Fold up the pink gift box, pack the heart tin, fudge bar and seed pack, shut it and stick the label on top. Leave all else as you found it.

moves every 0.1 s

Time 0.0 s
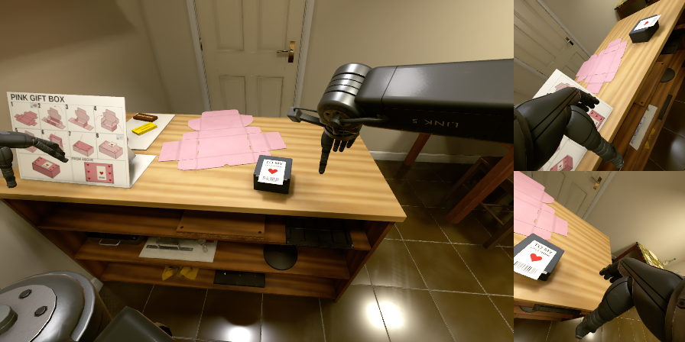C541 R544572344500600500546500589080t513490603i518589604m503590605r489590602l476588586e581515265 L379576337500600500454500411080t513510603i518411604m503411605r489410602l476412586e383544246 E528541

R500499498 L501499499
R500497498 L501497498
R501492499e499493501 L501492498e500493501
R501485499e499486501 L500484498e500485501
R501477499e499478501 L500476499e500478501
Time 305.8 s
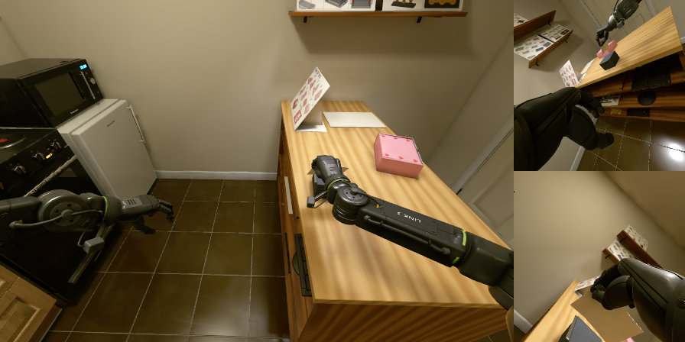C540 R549602375494567574490426567000t513539602i519545605m505545604r492536547l482535543e612583278 L441610329515598514429521433035t513484605i520437605m505436605r492466556l482467550e378544252 E496539

R494499464498477500500
R495499464497478499500
R494499464497478499500
R494499464497477499500
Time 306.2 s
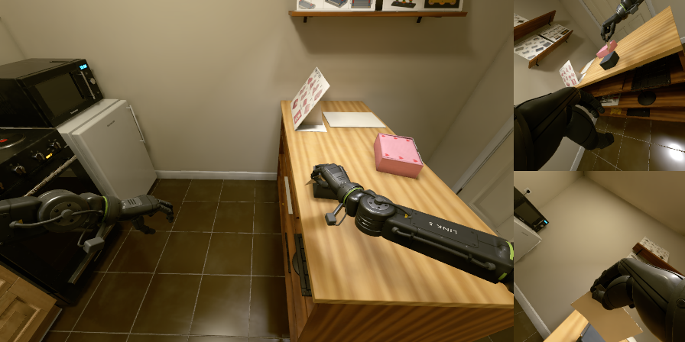C540 R546601362476569568472428564000t513539602i519545605m505545604r492536547l482535543e620577269 L441610329515598514429521433035t513484605i520437605m505436605r492466556l482467550e378544252 E496539

R494499465497477500500
R494499465497477499500
R494498465497478499500t503526484i496479488
R494499465497478499500
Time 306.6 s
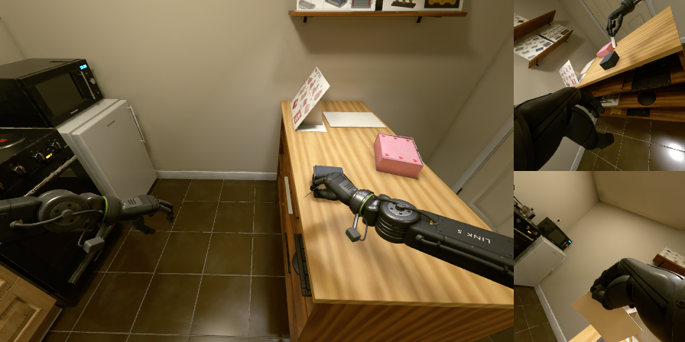C540 R543601350460572557455431556000t513539602i519545605m505545604r492536547l482535543e625572262 L441610329515598514429521433035t513484605i520437605m505436605r492466556l482467550e378544252 E496539

R494499465497477499500
R493499465497477499500
R493499465498477499500
R493499465498478500500
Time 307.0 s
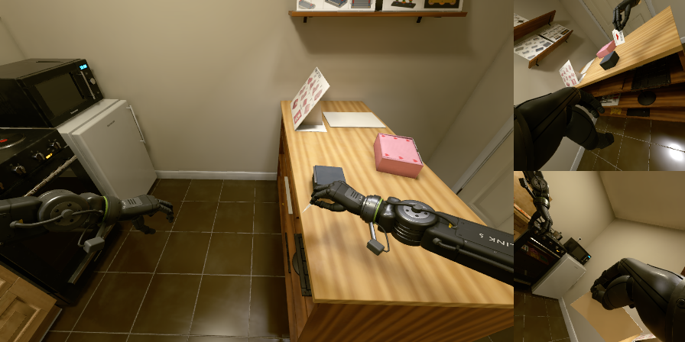C540 R541601338448574542440433544000t512539602i519545605m505545604r492536547l482535543e627569257 L441610329515598514429521433035t513484605i520437605m505436605r492466556l482467550e378544252 E496539

R494499465497478500500
R494499467497479499500
R496499477498484499500
hold
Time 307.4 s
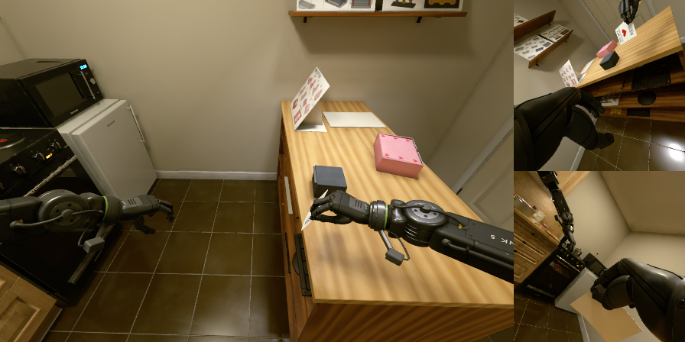C539 R538601327440575527431434530000t512539602i519545605m505545604r492536547l482535543e628567255 L441610329515598514429521433035t513484605i520437605m505436605r492466556l482467550e378544252 E496539

hold
R500500498t503526485i496479488m498482487
hold
hold
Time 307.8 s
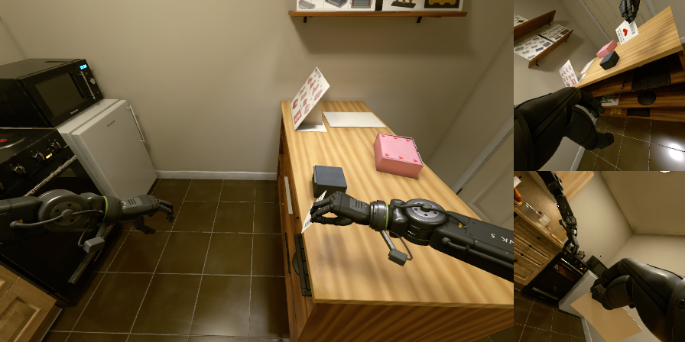C540 R538601326439576525430434528000t512538603i519545605m505545604r492536547l482535543e628567255 L441610329515598514429521433035t513484605i520437605m505436605r492466556l482467550e378544252 E496539

B499498501
B498494502
B496490504
B494486506
